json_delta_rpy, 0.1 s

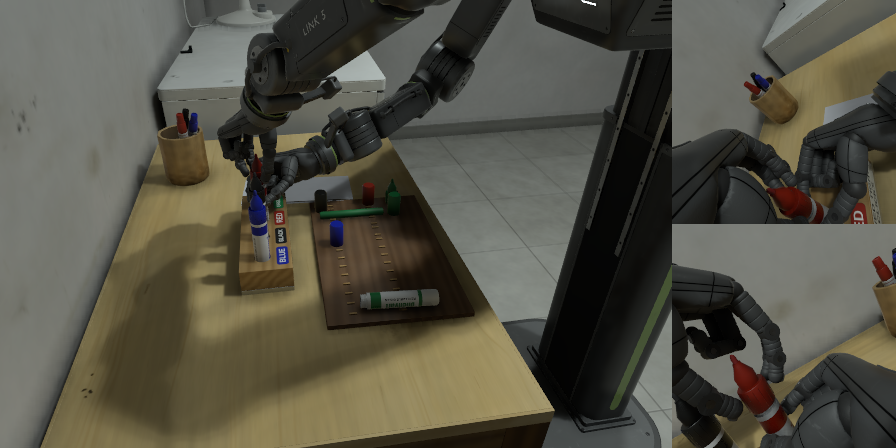R 571 19 828, 47 82 -33, 87 -50 1, 6, tips 13 26 104, 13 51 105, 6 38 52, -9 36 47, -19 35 43. L 570 19 871, 2 0 -100, -57 82 -1, 25, tips 13 -21 104, 20 -58 105, 5 -59 105, -8 -34 50, -18 -34 45. Base. Camera 554 683 1195, -13 -83 -54, -99 16 -1

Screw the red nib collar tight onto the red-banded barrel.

{"right": {"grip": 0.00}, "left": {"position": {"x": -0.4, "y": -0.7, "z": -0.7}, "rotation": {"roll": -0.8, "pitch": 1.0, "yaw": 10.3}, "grip": 0.32, "little": {"little_x": 0.1, "little_y": 2.1, "little_z": 1.7}}}
